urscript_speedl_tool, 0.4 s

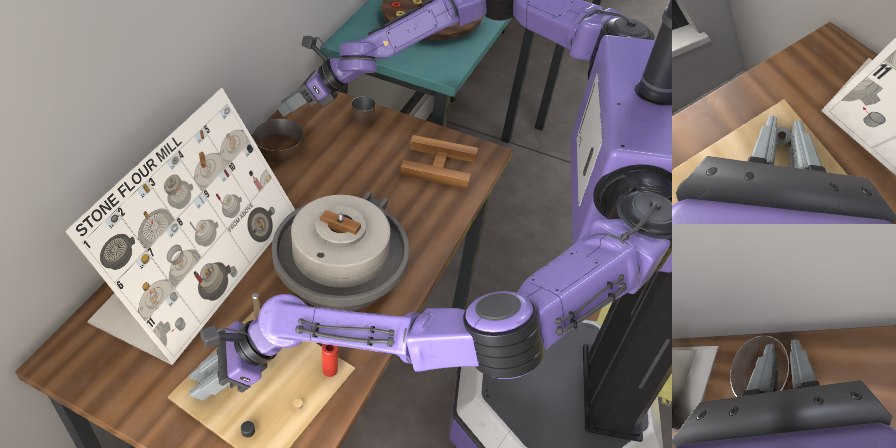R -110 992 1315, -77 64 4, 25 24 94, 22. L -221 1039 625, -71 70 -10, -14 0 99, 22. Camera 1065, 0 72 69, 100 0 0

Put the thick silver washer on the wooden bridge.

speedl(in_tool([0.000, 0.000, 0.000, 0.00, 0.00, 0.00]), a=5) # right
rq_move(196) # right
speedl(in_tool([0.047, 0.009, -0.062, -0.03, -0.01, 0.03]), a=5) # left
rq_move(207) # left
